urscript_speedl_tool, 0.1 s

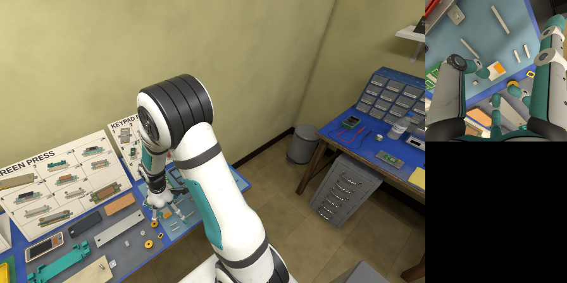R -199 796 439, 0 100 0, -78 0 -63, 45, tips 0 -31 132, 108 -35 134, 18 25 132, -18 25 132, -108 -35 133. Base. Camera 849, 0 69 73, 100 0 0

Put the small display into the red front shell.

speedl(in_tool([-0.002, 0.001, 0.020, -0.01, -0.01, -0.03]), a=5)
rq_move(179)
set_thumb([0.000, 0.000, 0.000])
set_index([0.000, 0.000, 0.000])
set_middle([0.000, 0.000, 0.000])
set_ring([-0.010, 0.010, 0.009])
set_little([0.000, 0.000, 0.000])
set_base([0.000, 0.000, 0.00])
